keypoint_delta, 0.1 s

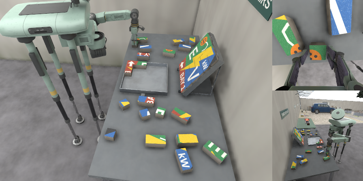R -22 806 1449, 0 100 0, -21 0 -98, 61. Base. Camera 858, -1 71 71, 100 2 0

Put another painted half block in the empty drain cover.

R500502500496500483503500518
